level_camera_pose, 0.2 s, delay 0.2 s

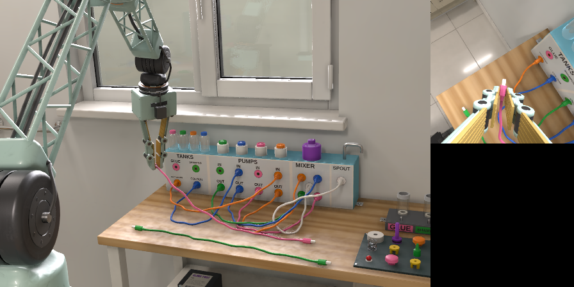R -225 585 1756, -8 99 15, 89 0 46, 13. Camera 761, -2 29 96, 100 6 0
R444646689492599515589500546013

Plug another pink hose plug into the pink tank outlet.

R445646697497599517598500518000
